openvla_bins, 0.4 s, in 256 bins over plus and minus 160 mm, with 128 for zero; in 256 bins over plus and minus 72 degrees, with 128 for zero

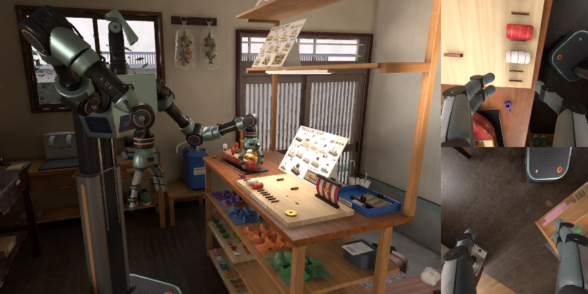R -214 142 910, 1 97 24, 36 -22 91, 126, tips 0 -75 146, 12 74 147, -12 74 147. L 159 94 1611, 1 98 22, -94 9 -33, 65, tips 0 42 146, 12 -41 147, -12 -41 147. Base. Camera 593, -1 -97 -24

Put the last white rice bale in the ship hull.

128 128 128 128 128 128 255 128 128 128 128 128 128 128 128 128 132 154 108 129 129 129 134 128 128 128 128 128 128 128 128 128 128 128 128
